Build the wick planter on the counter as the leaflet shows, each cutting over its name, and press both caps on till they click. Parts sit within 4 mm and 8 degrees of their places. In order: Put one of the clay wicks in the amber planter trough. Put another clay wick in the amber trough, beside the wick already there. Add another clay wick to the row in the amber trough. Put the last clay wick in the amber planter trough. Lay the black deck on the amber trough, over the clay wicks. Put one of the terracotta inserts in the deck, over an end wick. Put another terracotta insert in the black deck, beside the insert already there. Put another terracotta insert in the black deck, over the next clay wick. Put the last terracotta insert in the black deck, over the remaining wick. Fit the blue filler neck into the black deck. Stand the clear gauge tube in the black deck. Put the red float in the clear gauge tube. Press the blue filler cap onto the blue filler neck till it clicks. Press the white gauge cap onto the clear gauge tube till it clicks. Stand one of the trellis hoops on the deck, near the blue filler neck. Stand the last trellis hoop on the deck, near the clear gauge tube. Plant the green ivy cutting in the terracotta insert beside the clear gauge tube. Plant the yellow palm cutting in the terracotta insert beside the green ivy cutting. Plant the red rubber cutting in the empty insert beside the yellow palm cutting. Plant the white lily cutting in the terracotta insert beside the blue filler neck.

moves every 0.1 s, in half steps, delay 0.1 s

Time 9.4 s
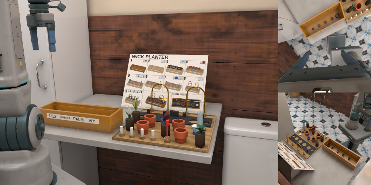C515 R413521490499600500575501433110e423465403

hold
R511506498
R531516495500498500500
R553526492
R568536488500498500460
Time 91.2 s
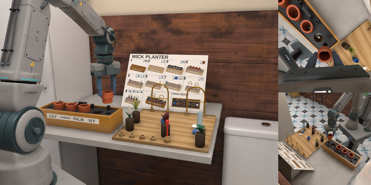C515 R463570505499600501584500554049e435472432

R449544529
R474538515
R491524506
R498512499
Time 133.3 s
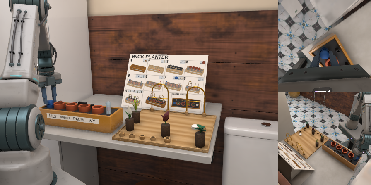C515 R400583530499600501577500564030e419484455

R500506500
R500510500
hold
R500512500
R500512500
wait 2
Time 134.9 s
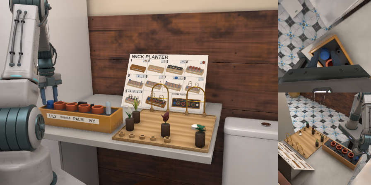C515 R400583530499600501577501564041e419484455

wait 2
R501480498
R508460499
R539452491500504500500
R572460483500508500506
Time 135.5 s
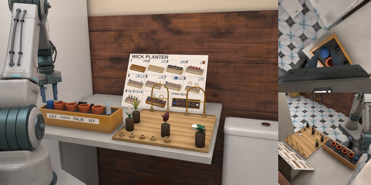C515 R401578530499600501577500564041e420481452

R597470477500510500500
R603478474500510500500
R609488473499510502500
R611492475500510500500
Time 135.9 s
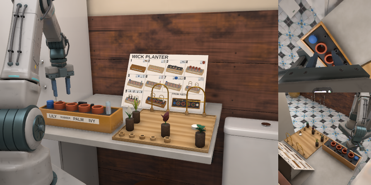C515 R420572525499600501581500558047e428477445

R611496475500510500500
R606496474500510500500
R609498473500510500500
R611498475498510499500
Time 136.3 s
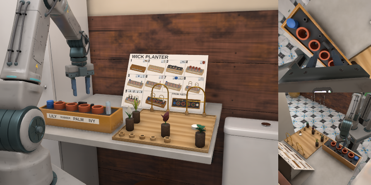C515 R443571520498600501585501552047e434475441

R609500473498510499500
R608502475500510500500
R609502473500510500500
R609502473500510500500
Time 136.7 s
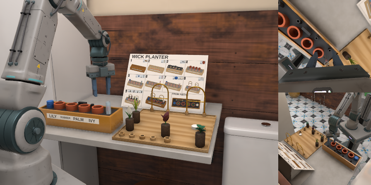C515 R463572516499600501588501547047e439476440

R609504473500510500500
R611504475500510500500e534512510
R611504475500510500500e536516512
R608506475498510499500
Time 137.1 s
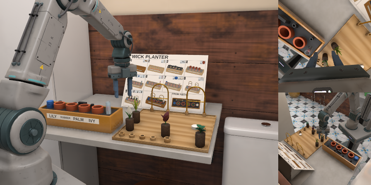C515 R489572510498600502592501540047e449479441

R608508475500510497500
R608510475501510498500
R608512475500510500500
R609514473500512500500
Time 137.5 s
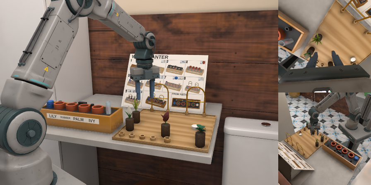C515 R512574505499600502594501533047e460484443

R609518473500512500500
R606520474501510498500
R605526475501510498500
R604532477500510500500
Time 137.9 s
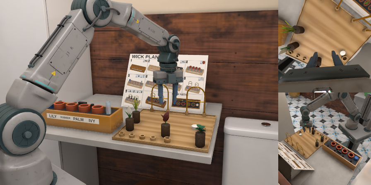C515 R534578499499600502597501525047e473493445

R598546478500510500500
R587556480501508498500
R559562487
R533560492501502498500
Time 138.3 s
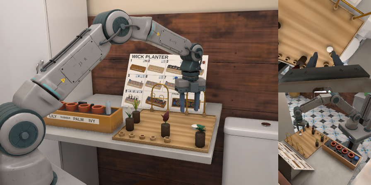C515 R554588495498600502598501519047e485506447

R511548498
R503528500
R500514500
R500506500
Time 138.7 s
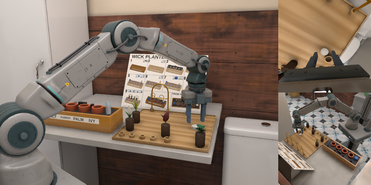C515 R557596494499600503598501518047e487510448

hold
R500500500
hold
hold
R500500500
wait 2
R498514499
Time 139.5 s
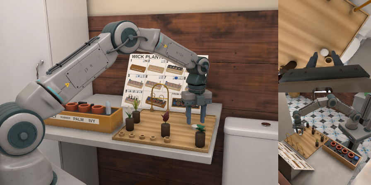C515 R557597494499600503598501518047e488510448

R500528497500502500500
R501530498
R500520500
hold
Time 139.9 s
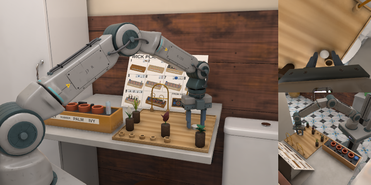C515 R557602494499600503598501517047e488511448

hold
R500500500
R500500500500500500460
R500500500500500500460
R500500500500500500467
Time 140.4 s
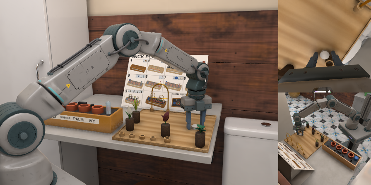C515 R556602494499600503598501517030e488512449

hold
hold
hold
R498482499
R490460500
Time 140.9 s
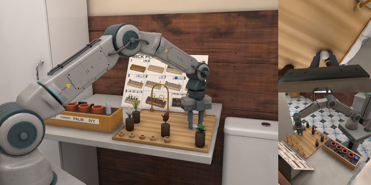C515 R556601494499600503598501517030e488511448

R468442503
R442436507
R421438509497502500500
R408444510
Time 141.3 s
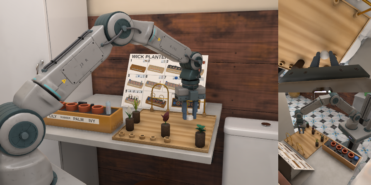C515 R546589495499600502599500517030e479500446

R402452512
R401456514499502502500
R399462513
R397464511500502500500
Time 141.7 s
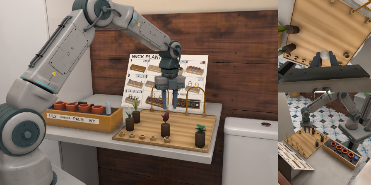C515 R525580498499600501599501516030e465487443

R396466513500502500500
R396468513e435462484
R396470513499502502500
R396470513
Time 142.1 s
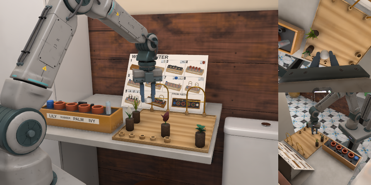C515 R503573501499600501599500515030e451479439

R397472511499502502500
R395476512499502502500
R393482513
R396488513500502500500
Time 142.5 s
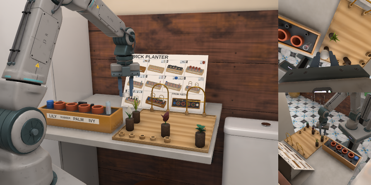C515 R481568503499600500599501513030e441474434

R418504510
R442520507499502502500
R472526504
R490522503
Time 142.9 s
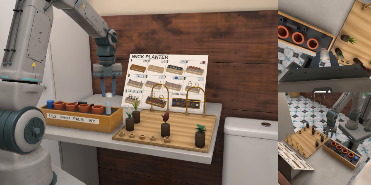C515 R468571505499600500599501512030e437473433

R500512500
R501506498
R501502498
R500502500
